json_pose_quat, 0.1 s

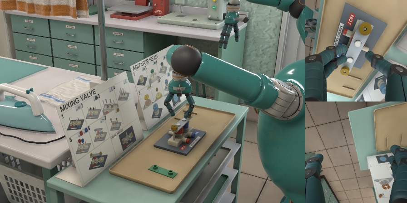R 453 -273 324, 0 0 -100, 0 100 0, 126, tips 0 -75 146, 12 74 147, -12 74 147. L 416 207 139, -2 -1 -100, 88 48 -2, 35, tips 0 27 145, 12 -26 146, -12 -26 146. Base. Camera -342 1385 798, 55 -73 -40, -80 -61 0
{"right": {"position": [0.453, -0.273, 0.324], "rotation": [0.002, 0.000, 1.000, 0.000], "gripper": 0.126, "thumb": [0.000, -0.075, 0.146], "index": [0.012, 0.074, 0.147], "middle": [-0.012, 0.074, 0.147]}, "left": {"position": [0.416, 0.207, 0.139], "rotation": [0.004, -0.508, -0.861, 0.011], "gripper": 0.035, "thumb": [0.000, 0.027, 0.145], "index": [0.012, -0.026, 0.146], "middle": [-0.012, -0.026, 0.146]}, "base": [0.000, 0.000, 0.000]}

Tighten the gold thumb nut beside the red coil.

{"left": {"position": [0.409, 0.247, 0.132], "rotation": [0.003, -0.452, -0.892, 0.011]}}
